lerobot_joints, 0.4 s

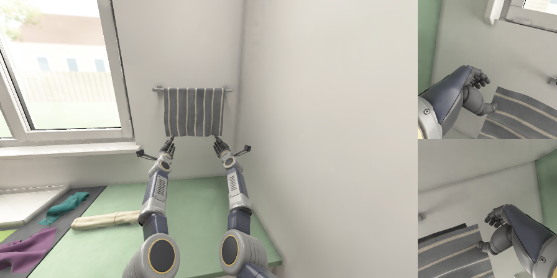R joints -13 75 38 38 16 -17 93, 868 -177 1159, 74 39 55, 68 -42 -61, 50, tips 15 15 124, 21 79 125, 3 79 125, -12 80 122, -28 82 109. L joints -24 81 54 33 -7 -8 98, 868 85 1164, 74 -39 55, -68 -43 60, 50, tips 15 -14 124, 21 -79 125, 4 -80 125, -13 -80 122, -27 -82 109. Torso joints 490. Base. Head -9 17. Camera 128 -14 1397, 94 -14 -30, -15 -99 0
{"right_j1.pos": -13.0, "right_j2.pos": 74.6, "right_j3.pos": 38.2, "right_j4.pos": 37.9, "right_j5.pos": 15.6, "right_j6.pos": -16.7, "right_j7.pos": 93.5, "right_grip.pos": 52, "right_thumb_x.pos": 14.8, "right_thumb_y.pos": 14.7, "right_thumb_z.pos": 124.2, "right_index_x.pos": 21.1, "right_index_y.pos": 79.2, "right_index_z.pos": 125.3, "right_middle_x.pos": 3.5, "right_middle_y.pos": 79.4, "right_middle_z.pos": 125.4, "right_ring_x.pos": -12.5, "right_ring_y.pos": 79.6, "right_ring_z.pos": 121.9, "right_little_x.pos": -27.9, "right_little_y.pos": 81.7, "right_little_z.pos": 109.5, "left_j1.pos": -24.0, "left_j2.pos": 80.5, "left_j3.pos": 54.4, "left_j4.pos": 32.7, "left_j5.pos": -6.9, "left_j6.pos": -7.5, "left_j7.pos": 97.8, "left_grip.pos": 53, "left_thumb_x.pos": 14.9, "left_thumb_y.pos": -14.0, "left_thumb_z.pos": 124.3, "left_index_x.pos": 20.9, "left_index_y.pos": -79.1, "left_index_z.pos": 125.5, "left_middle_x.pos": 3.9, "left_middle_y.pos": -79.8, "left_middle_z.pos": 125.4, "left_ring_x.pos": -12.6, "left_ring_y.pos": -80.0, "left_ring_z.pos": 121.7, "left_little_x.pos": -27.0, "left_little_y.pos": -82.1, "left_little_z.pos": 109.2, "t1.pos": 490.0, "forward.pos": 0.0, "left.pos": 0.0, "turn_left.pos": 0.0, "pan.pos": -8.5, "tilt.pos": 17.3}

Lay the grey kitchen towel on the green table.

{"right_j1.pos": -13.1, "right_j2.pos": 77.2, "right_j3.pos": 40.1, "right_j4.pos": 37.1, "right_j5.pos": 11.3, "right_j6.pos": -17.7, "right_j7.pos": 95.3, "right_grip.pos": 52, "right_thumb_x.pos": 14.8, "right_thumb_y.pos": 14.7, "right_thumb_z.pos": 124.2, "right_index_x.pos": 21.0, "right_index_y.pos": 79.0, "right_index_z.pos": 125.3, "right_middle_x.pos": 3.5, "right_middle_y.pos": 79.5, "right_middle_z.pos": 125.4, "right_ring_x.pos": -12.5, "right_ring_y.pos": 79.4, "right_ring_z.pos": 121.9, "right_little_x.pos": -27.8, "right_little_y.pos": 81.6, "right_little_z.pos": 108.7, "left_j1.pos": -24.2, "left_j2.pos": 83.8, "left_j3.pos": 59.1, "left_j4.pos": 31.4, "left_j5.pos": -11.9, "left_j6.pos": -7.9, "left_j7.pos": 97.2, "left_grip.pos": 52, "left_thumb_x.pos": 14.9, "left_thumb_y.pos": -13.9, "left_thumb_z.pos": 123.5, "left_index_x.pos": 20.9, "left_index_y.pos": -79.1, "left_index_z.pos": 125.4, "left_middle_x.pos": 3.8, "left_middle_y.pos": -80.2, "left_middle_z.pos": 125.3, "left_ring_x.pos": -12.6, "left_ring_y.pos": -80.4, "left_ring_z.pos": 121.7, "left_little_x.pos": -27.2, "left_little_y.pos": -82.9, "left_little_z.pos": 109.3, "t1.pos": 490.0, "forward.pos": 0.1, "left.pos": 0.1, "turn_left.pos": 0.0, "pan.pos": -8.5, "tilt.pos": 17.4}
